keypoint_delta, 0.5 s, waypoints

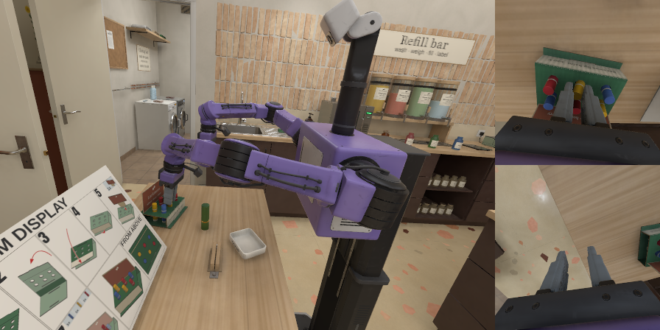R -151 356 988, 0 100 0, -15 0 -99, 34. L -250 444 745, -14 99 2, -15 0 -99, 18. Base. Camera 512, 3 36 93, 100 -9 0

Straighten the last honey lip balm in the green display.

R499500500 L500502499501499508498499490 B500500500
